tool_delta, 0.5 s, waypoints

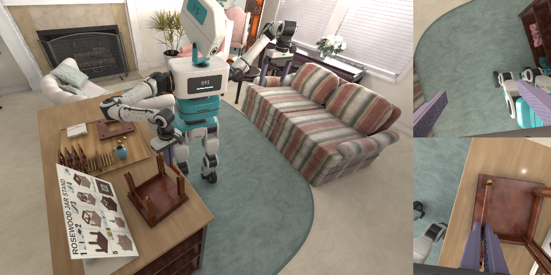R -135 700 588, 0 100 0, -72 0 -69, 6. L 378 450 968, 0 100 0, -93 0 -37, 128. Base. Camera 1716, 4 67 74, 100 -6 0

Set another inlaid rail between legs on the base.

R500500602500500500494 L500500500 B500500500
